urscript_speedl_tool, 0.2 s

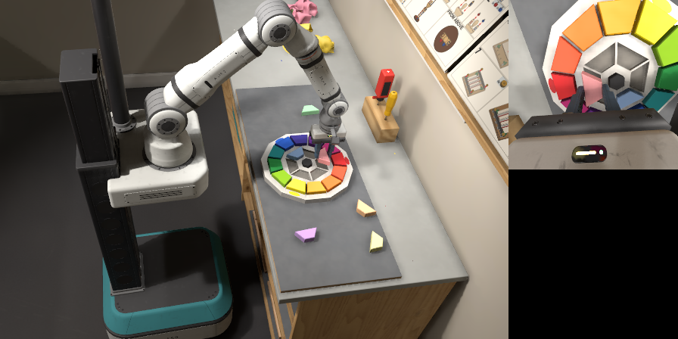R 310 1233 1217, 0 100 -1, -99 -1 -17, 34. Base. Camera 1311, 4 74 68, 100 -6 0

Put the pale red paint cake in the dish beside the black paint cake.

speedl(in_tool([0.001, 0.003, 0.050, 0.00, 0.00, 0.00]), a=5)
rq_move(254)
set_base([0.000, 0.000, 0.00])
